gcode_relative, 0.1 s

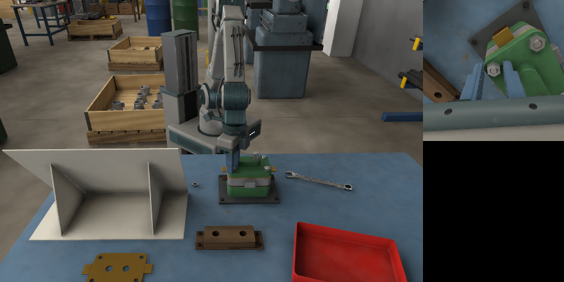R 401 -318 118, 0 0 -100, -20 98 0, 26. Base. Camera 837 -902 635, -57 64 -51, 75 66 -1

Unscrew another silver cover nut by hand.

G91 G1 X-0.4 Y0.0 Z0.0 A0.0 B0.1 C-0.5 S0.1
